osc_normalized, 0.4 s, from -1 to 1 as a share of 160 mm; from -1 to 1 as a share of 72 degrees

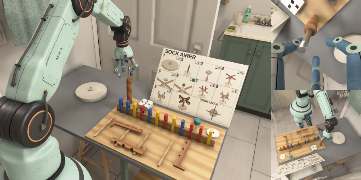R 569 -172 998, 2 -6 -100, 16 98 -5, 48, tips 0 -32 147, 27 16 146, -28 16 147. Base. Camera -402 -337 1540, 83 10 -55, 12 -99 0

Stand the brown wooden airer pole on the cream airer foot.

[-0.135, -0.111, 0.052, 0.033, 0.003, -0.041, 0.33, 0.000, 0.000, 0.000, 0.000, 0.000, 0.000, 0.000, 0.000, 0.000, 0.000, 0.000, 0.000]
